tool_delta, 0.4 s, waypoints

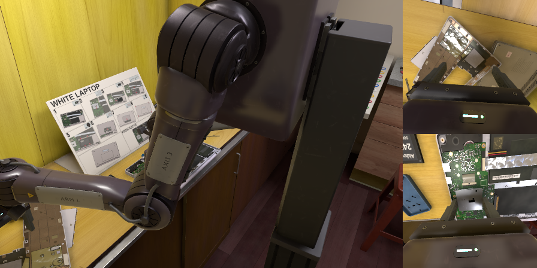R -107 708 845, 0 100 0, 54 0 84, 59. L -427 632 479, 0 100 0, -48 0 -88, 110. Base. Camera 1501, 3 54 84, 100 -5 0

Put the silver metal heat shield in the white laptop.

R499501504500500500496 L500500500 B500500500
